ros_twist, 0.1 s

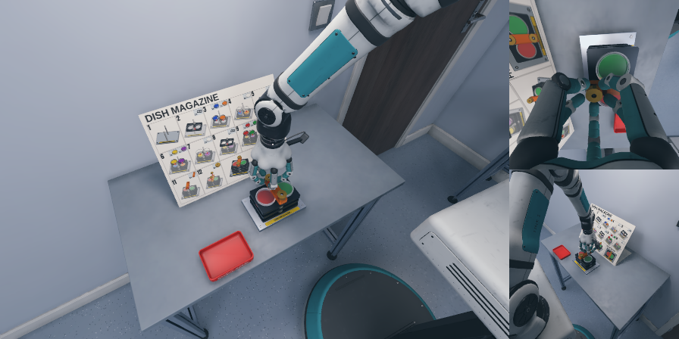R 483 328 111, 0 0 -100, -62 78 0, 33, tips 0 -24 146, 23 -7 146, 14 20 146, -14 20 147, -23 -7 147. Base. Camera 105 537 687, 57 -24 -78, -39 -92 0

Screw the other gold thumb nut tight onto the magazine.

twist: {linear: {x: 0.004, y: 0.002, z: -0.005}, angular: {x: 0.08, y: -0.02, z: 1.95}}
gripper: {position: 0.033}
thumb: {thumb_x: 0.000, thumb_y: 0.000, thumb_z: 0.000}
index: {index_x: 0.000, index_y: 0.000, index_z: 0.000}
middle: {middle_x: 0.000, middle_y: 0.000, middle_z: 0.000}
ring: {ring_x: 0.000, ring_y: 0.000, ring_z: 0.000}
little: {little_x: 0.000, little_y: 0.000, little_z: 0.000}
cmd_vel: {linear: {x: 0.000, y: 0.000}, angular: {z: 0.00}}
